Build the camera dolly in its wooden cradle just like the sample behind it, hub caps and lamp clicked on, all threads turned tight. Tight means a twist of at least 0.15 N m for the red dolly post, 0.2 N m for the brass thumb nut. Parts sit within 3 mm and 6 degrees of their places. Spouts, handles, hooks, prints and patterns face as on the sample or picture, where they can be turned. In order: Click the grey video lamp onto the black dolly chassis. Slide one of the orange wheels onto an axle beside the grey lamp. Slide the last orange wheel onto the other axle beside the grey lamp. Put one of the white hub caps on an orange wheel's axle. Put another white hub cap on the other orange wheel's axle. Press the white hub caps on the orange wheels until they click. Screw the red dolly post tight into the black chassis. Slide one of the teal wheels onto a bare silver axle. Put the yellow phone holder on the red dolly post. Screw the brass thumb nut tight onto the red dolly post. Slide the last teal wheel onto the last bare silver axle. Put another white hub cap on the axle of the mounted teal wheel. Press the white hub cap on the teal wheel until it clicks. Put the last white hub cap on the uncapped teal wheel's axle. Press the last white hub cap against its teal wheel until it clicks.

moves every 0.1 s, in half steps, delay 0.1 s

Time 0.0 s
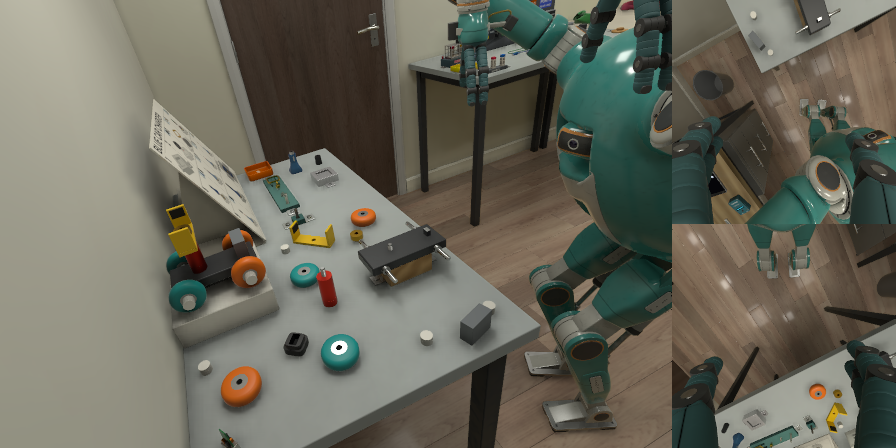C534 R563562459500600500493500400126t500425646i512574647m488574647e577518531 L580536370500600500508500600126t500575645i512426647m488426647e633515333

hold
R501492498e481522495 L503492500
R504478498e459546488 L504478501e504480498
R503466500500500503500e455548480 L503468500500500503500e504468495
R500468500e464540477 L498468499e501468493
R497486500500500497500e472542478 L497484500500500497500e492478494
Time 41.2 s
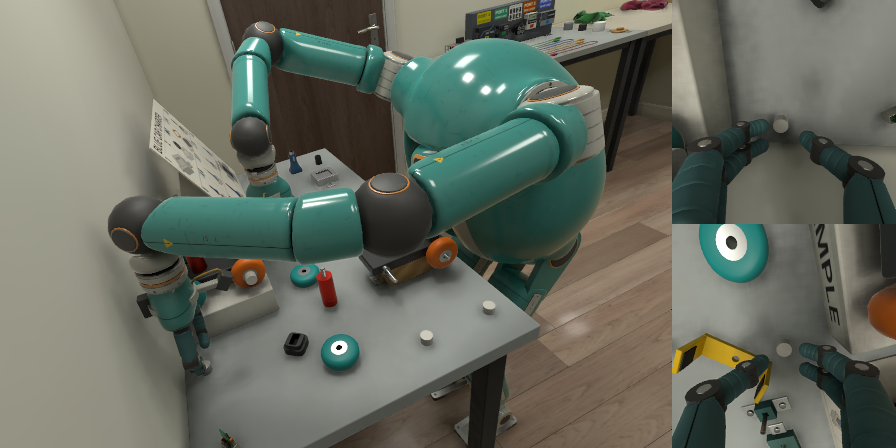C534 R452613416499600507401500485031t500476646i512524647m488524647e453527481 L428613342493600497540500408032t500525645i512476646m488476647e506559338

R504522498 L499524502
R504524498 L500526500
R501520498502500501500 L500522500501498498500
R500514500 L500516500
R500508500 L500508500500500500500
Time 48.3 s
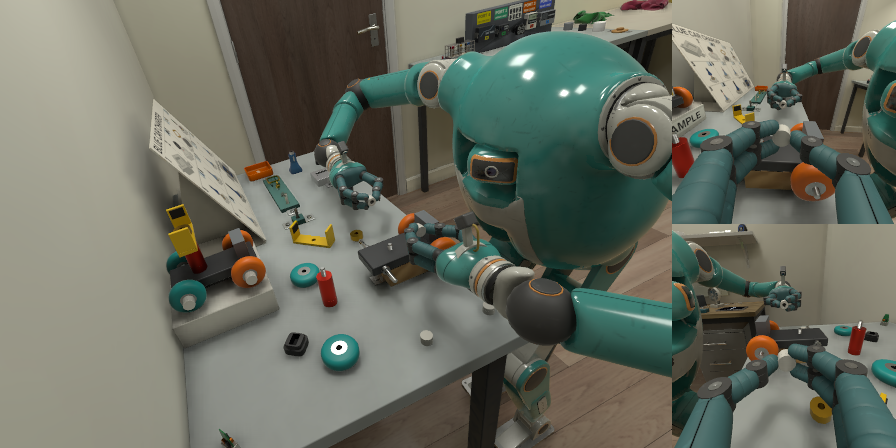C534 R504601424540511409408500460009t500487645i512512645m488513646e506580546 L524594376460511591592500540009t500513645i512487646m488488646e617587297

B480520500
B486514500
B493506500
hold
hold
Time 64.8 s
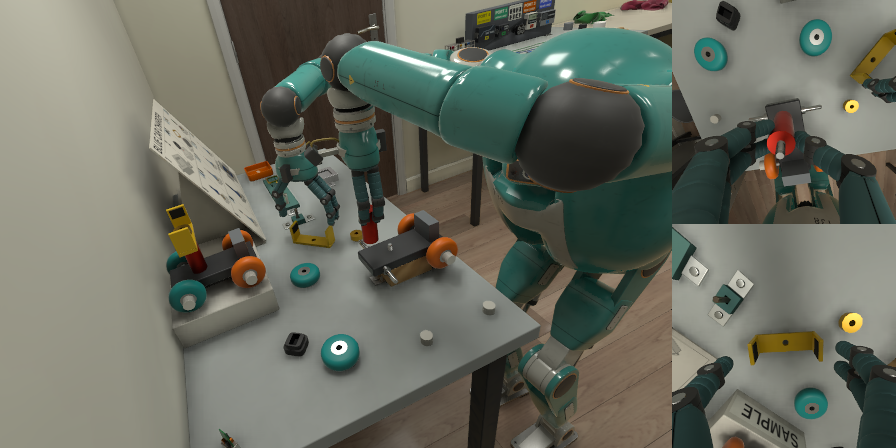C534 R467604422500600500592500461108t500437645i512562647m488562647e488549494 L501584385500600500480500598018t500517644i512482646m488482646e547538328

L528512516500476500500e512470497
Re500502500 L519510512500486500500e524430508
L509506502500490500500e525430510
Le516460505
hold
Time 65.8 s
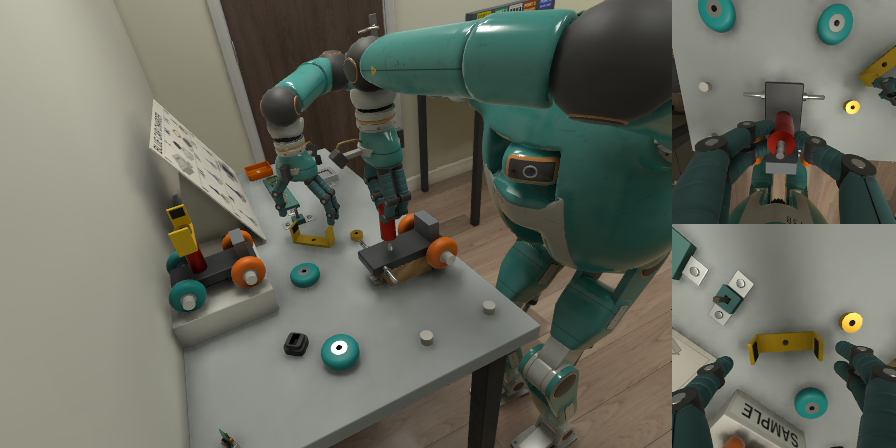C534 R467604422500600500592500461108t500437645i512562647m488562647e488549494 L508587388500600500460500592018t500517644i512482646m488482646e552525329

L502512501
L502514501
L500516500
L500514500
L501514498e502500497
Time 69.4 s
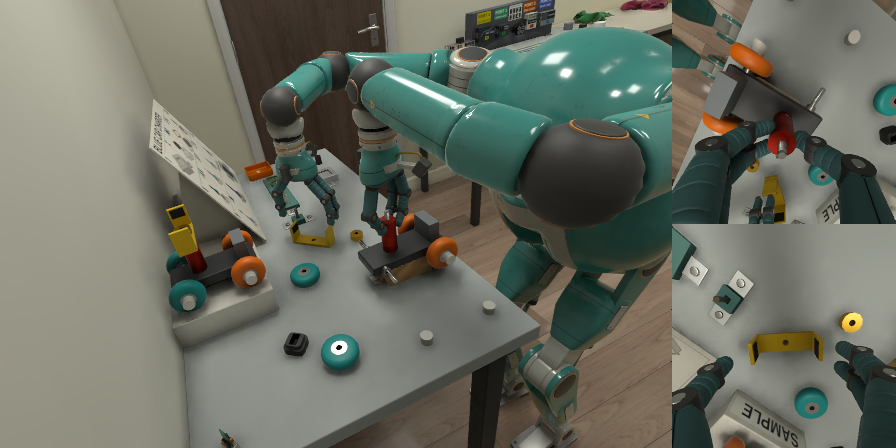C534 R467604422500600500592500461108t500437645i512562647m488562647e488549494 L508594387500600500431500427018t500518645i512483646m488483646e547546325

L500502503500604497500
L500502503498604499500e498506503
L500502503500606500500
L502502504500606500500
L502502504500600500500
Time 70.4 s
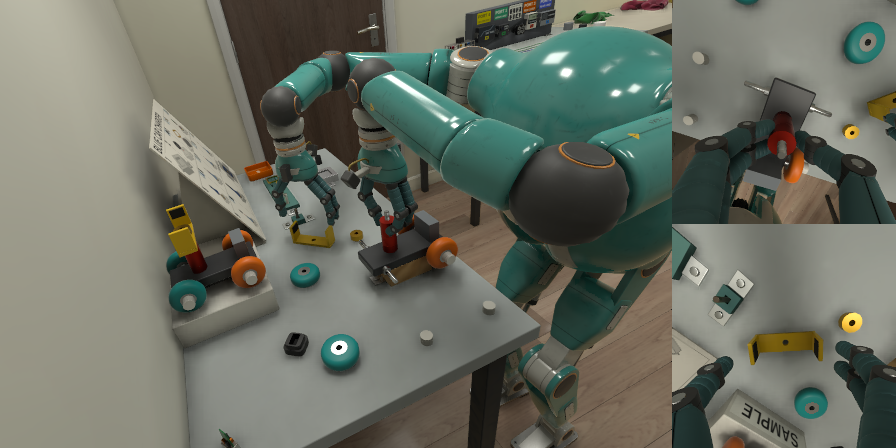C534 R467604422500600500592500461108t500437645i512562647m488562647e488549494 L508594388500600500434500575018t500518645i512483646m488483646e546552326

L502502501t500486494i500511496m500509497
Lt500495498i500504499m500503499
Lt500501500i500499500m500499500
Lt500502500i500498500m500498500
Lt500503500i500497500m500497500
Lt500503500i500497500m500496500
L500500500500500500500t500503500i500497500m500498500
hold
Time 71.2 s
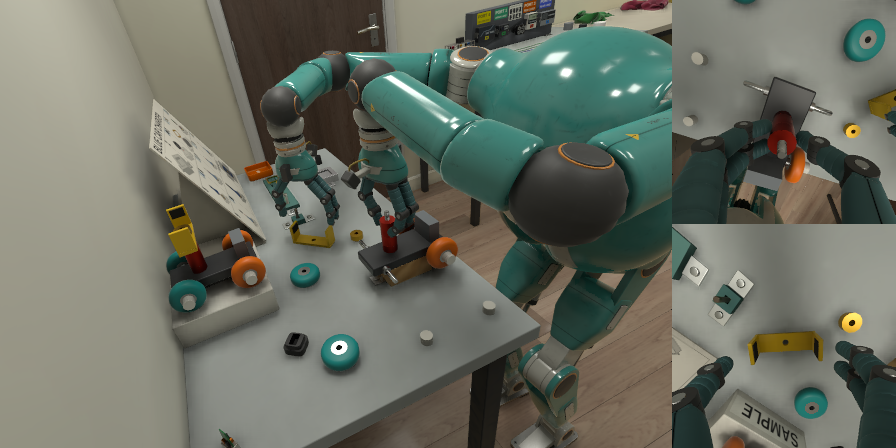C534 R467604422500600500592500461108t500437645i512562647m488562647e488549494 L508594388500600500434500575026t500521645i512479646m488479646e546552326

L500498500500496500500t500502500m500499500e500492500
L498500499500478500500i500499500m500498500e501490498
L498500499500456500500t500502500i500499500
L498498499500430500500i500499500
L498500499500408500500m500499501
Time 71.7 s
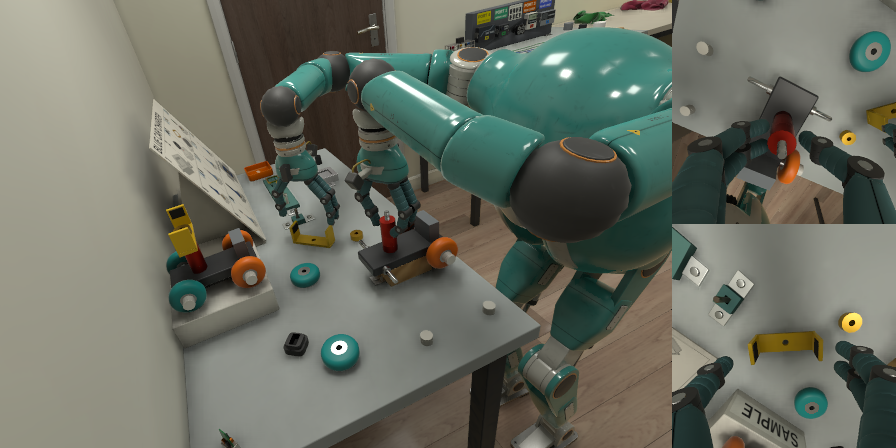C534 R467604422500600500592500461108t500437645i512562647m488562647e488549494 L508594388500600500422500563031t500524645i512477646m488477646e546550326

L498500499500400500500e504488498
L501500498500398500500
L501500498500398500500
L501502498500398500500
L500498497499398502500e504484498
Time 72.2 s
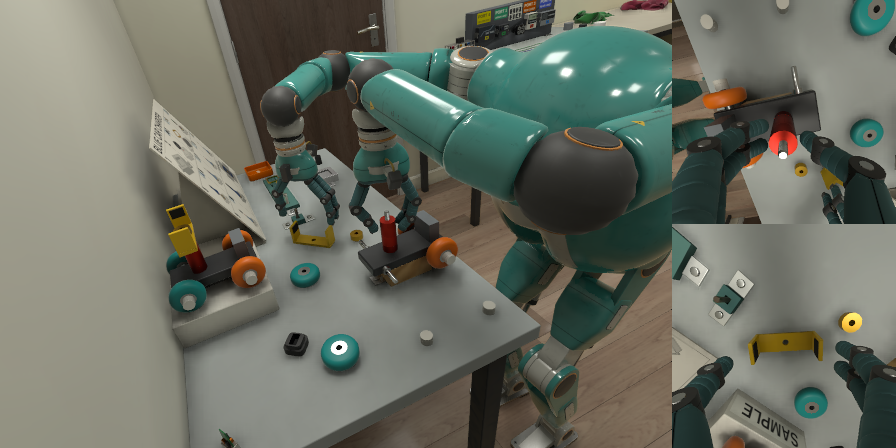C534 R467604422500600500592500461108t500437645i512562647m488562647e488549494 L508594388501600500403501476033t500525645i512476646m488476647e547548325

L501498498500398500500
L503500500502398501500t500500501
L501500498500398503500e504486498
L500500500500398500500
L502500501500398500500
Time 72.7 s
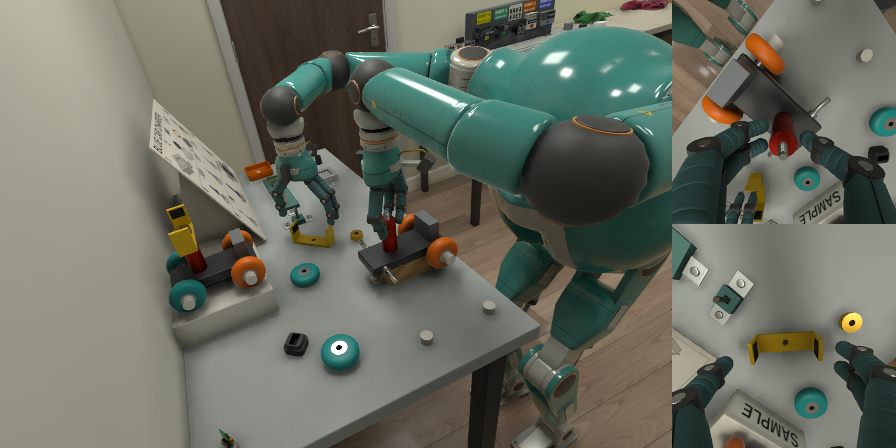C534 R467604422500600500592500461108t500437645i512562647m488562647e488549494 L508594387500600500466500406033t500526646i512476646m488476647e548545325

L502500501500398500500e504486498
L503500500500398500500
L503500500500398500500
L502498501502398501500e504484501
L500500500500398500500
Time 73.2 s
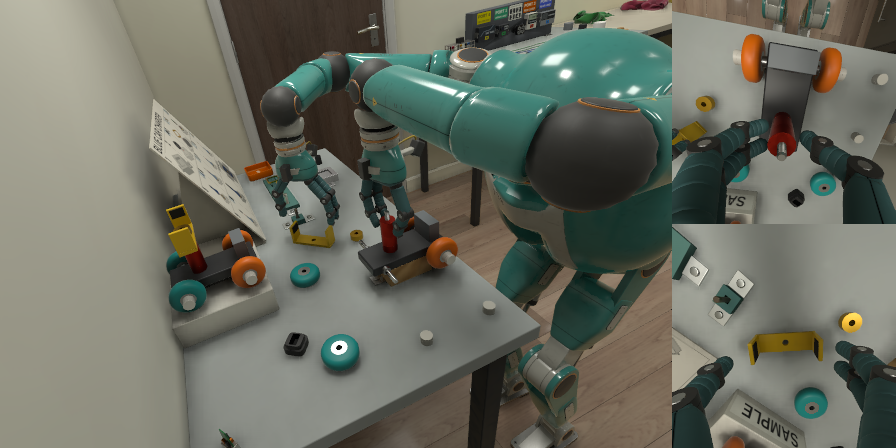C534 R467604422500600500592500461108t500437645i512562647m488562647e488549494 L509594387500600500558500419033t500525646i512476646m488476647e548542325

L500500500500398500500
L500502503500398500500e504484501
L500498503499398502500
L500498500499398502500
L499500502502398501500e505480504
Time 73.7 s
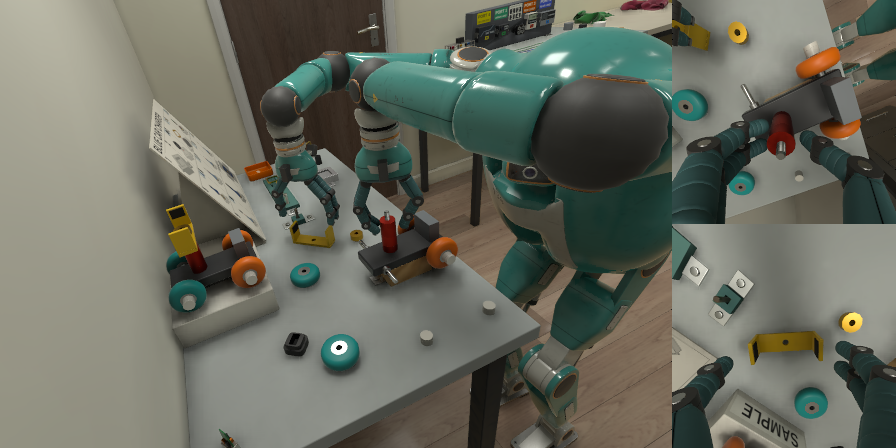C534 R467604422500600500592500461108t500437645i512562647m488562647e488549494 L509594388500600500600500502033t500525646i512476646m488476647e549537326

L499500502502398501500
L499498502500398500500
L500500500500398500500
L499500502500398500500e504480505
L499500502500398500500
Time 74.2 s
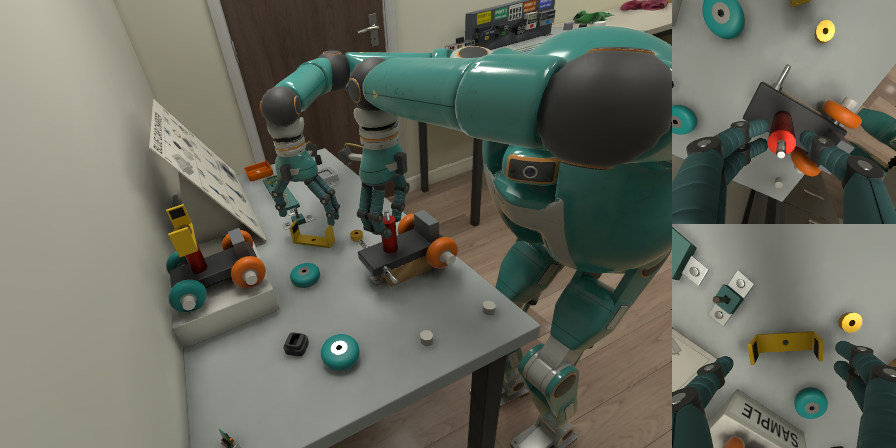C534 R467604422500600500592500461108t500437645i512562647m488562647e488549494 L508594388500600500554500584033t500525646i512476646m488476647e550532326

L497500500499402502500
L498502499499420502500e504486505
L498500499500442500500
L500500500500468500500
hold
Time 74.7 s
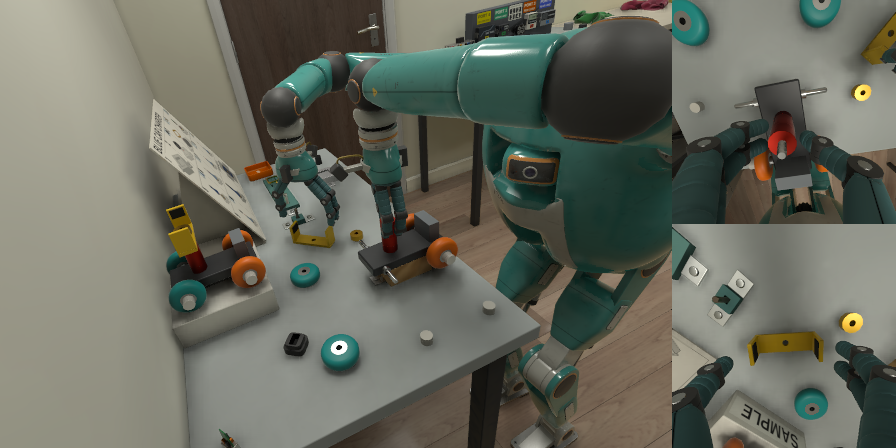C534 R467605422500600500592500461108t500437645i512562647m488562647e488549494 L508594388501600500477500597033t500525646i512476646m488476647e551528328

hold
hold
Lt500494500i500504501m500505500
hold
Lt500494500i500505500m500506500
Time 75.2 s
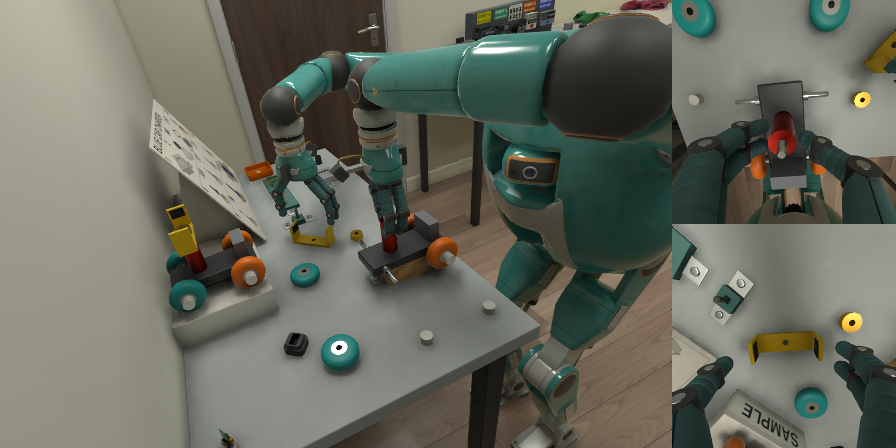C534 R467604422500600500592500461108t500437645i512562647m488562647e488549494 L508594388500600500473500596029t500523646i512477647m488478647e551528328

Lt500498499i500502499m500501499
Lt500493497i500505498m500505498
Lt500487495i500509497m500509497
Lt500482493i500513496m500513496
Lt500478490i500516494m500516494
L500498500500512500500t500479490
L500498500500532500500t500480491m500515495
L501498498500558500500t500481492i500514495m500514495e502504494
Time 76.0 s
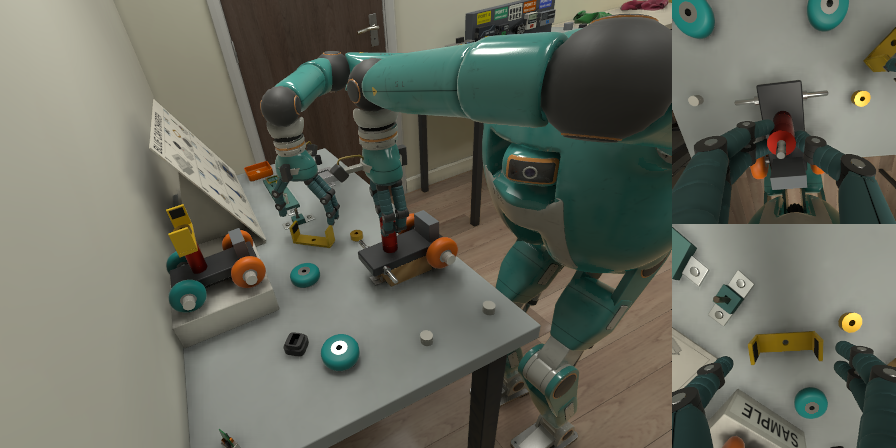C534 R467604422500600500592500461108t500437645i512562647m488562647e488549494 L508594388500600500476500597019t500518645i512482646m488482646e551528328

L503498500500584500500t500482492
L503498500500598500500t500482493m500513496
L501498498501602498500t500483493i500513496
L501498498501602498500m500512496e496516495
L501500498500602500500t500484493i500512496
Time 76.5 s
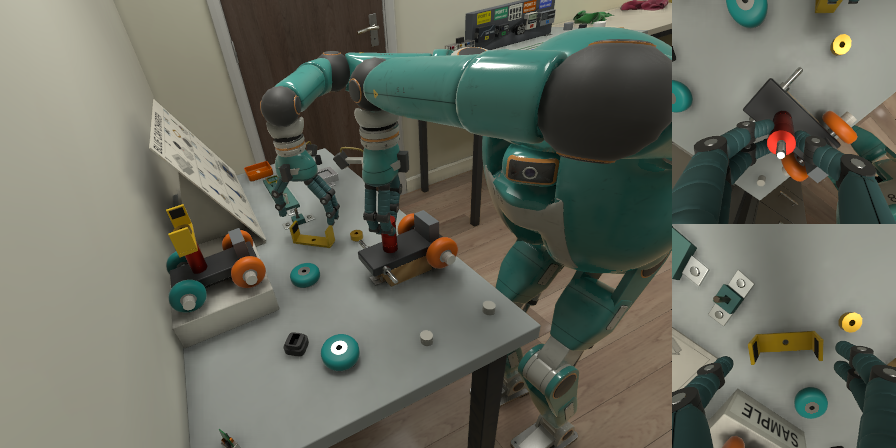C534 R467604422500600500592500461108t500437645i512562647m488562647e488549494 L508594388500600500551500586019t500518645i512482646m488482646e550532327

L501500498500602500500t500485494m500511496
L501498498501602498500i500511496m500510496
L500500500500602497500t500486494e497514498
L500500500498602499500m500510497
L500498500500602500500
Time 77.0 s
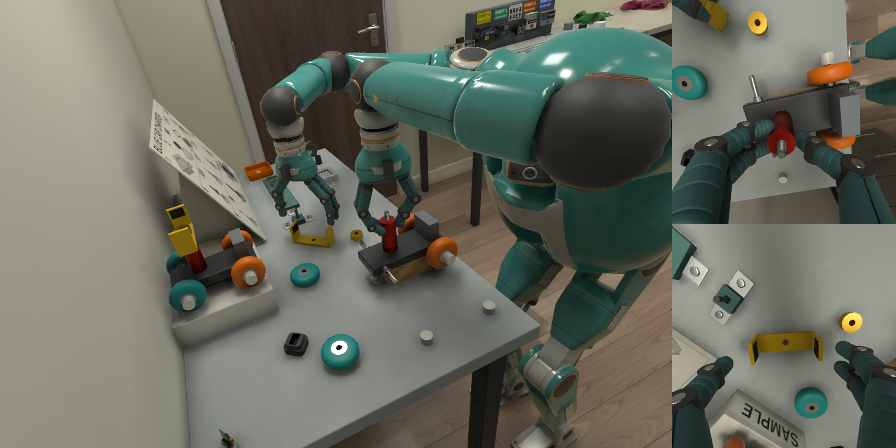C534 R467604422500600500592500461108t500437645i512562647m488562647e488549494 L509594388500600500600500506019t500518645i512482646m488482646e549537325

L500500500501602498500
L500500500500602500500e497508500
L500500500500604500500
L500498500498604499500
L500500500498602499500
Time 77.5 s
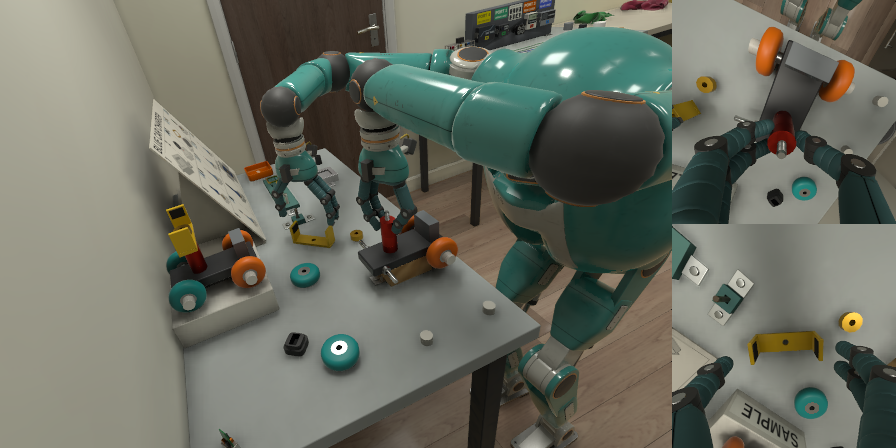C534 R467604422500600500592500461108t500437645i512562647m488562647e488549494 L508594387500600500561501421019t500518645i512482646m488482646e549541325

L500500500501602498500
L500500500501602498500e497510500
L499500502498602499500
L500500503497602500500
L500500503500604500500
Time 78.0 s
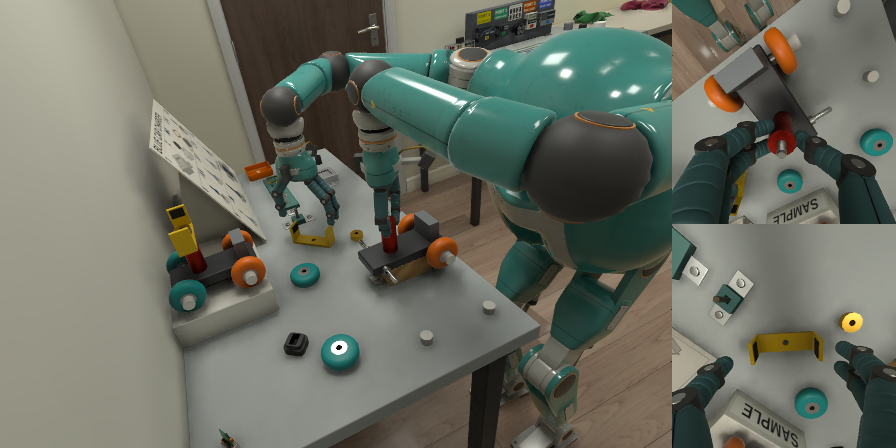C534 R467604422500600500592500461108t500437645i512562647m488562647e488549494 L508594387500600500469500405019t500518645i512482646m488482646e548545325

L500500503500604500500e499506502
L500500503500602500500
L500500503498602499500
L500500503498602499500
L500500503500602500500
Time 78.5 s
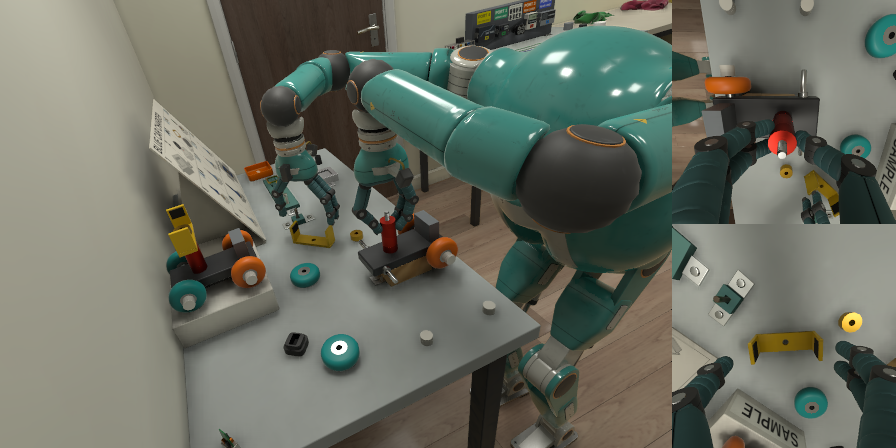C534 R467604422500600500592500461108t500437645i512562647m488562647e488549494 L508594388500600500404500473019t500519645i512482646m488483646e547548325

L502500501500602500500
L502500501500602500500e498506499
L500500503500592500500
L502498501500570500500
L502498501500544500500
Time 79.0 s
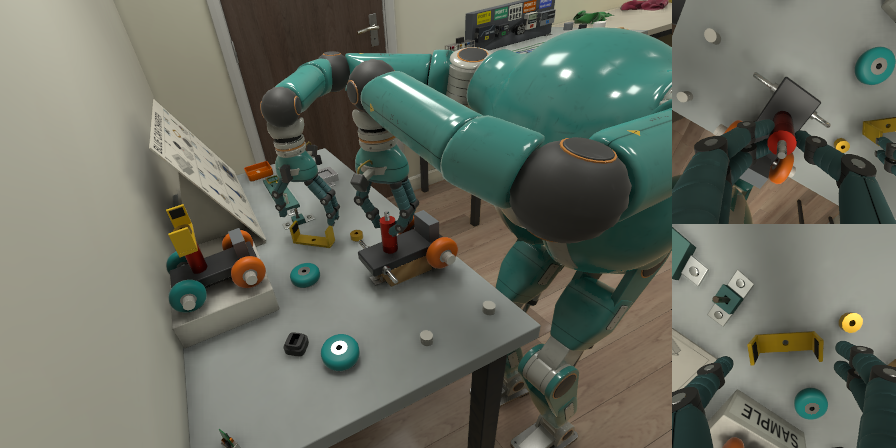C534 R467605422500600500592500461108t500437645i512562647m488562647e488550494 L508594388500600500421500562019t500518645i512482646m488483646e546551326

L502500501500520500500
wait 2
Lt500489496i500508498m500508497
Lt500496499i500503499m500503499
Lt500501500i500499500m500499500
Lt500502500i500498500m500498500
Lt500503500i500497500m500497500
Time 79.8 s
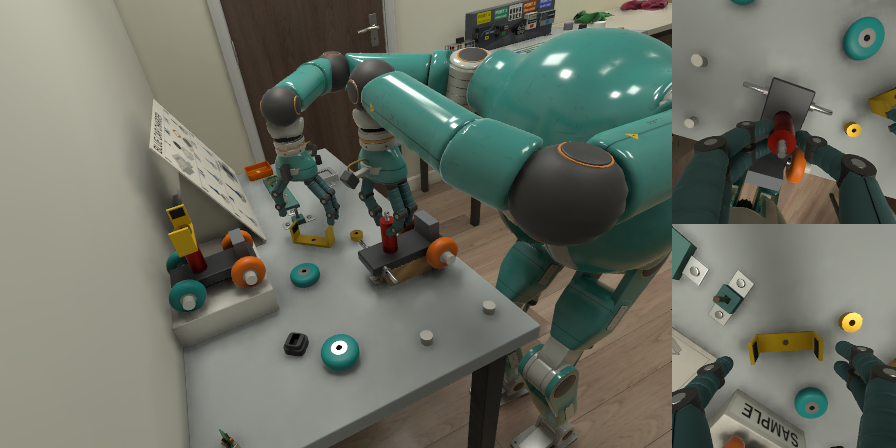C534 R467604422500600500592500461108t500437645i512562647m488562647e488549494 L508594388500600500436500576021t500519645i512481646m488482646e546552326

Lt500504500i500496500m500496500
hold
Lm500497500
Lt500502500m500498500
hold
L498500499500496500500i500499500m500499500
